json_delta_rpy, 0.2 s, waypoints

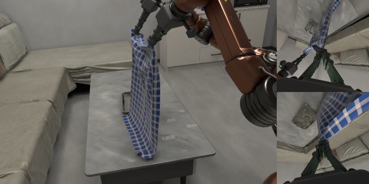R 764 -579 556, 48 -29 -83, 53 85 1, 2. L 757 -220 577, 31 -69 -65, 91 42 -1, 2. Camera 939 637 786, -12 -89 -43, -98 16 -7

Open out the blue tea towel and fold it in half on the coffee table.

{"right": {"position": {"x": 64.0, "y": 2.1, "z": 36.7}, "rotation": {"roll": -5.4, "pitch": -7.9, "yaw": 2.9}, "grip": 0.00}, "left": {"position": {"x": 73.3, "y": 0.6, "z": 44.1}, "rotation": {"roll": -7.4, "pitch": -3.8, "yaw": 6.8}, "grip": 0.00}}
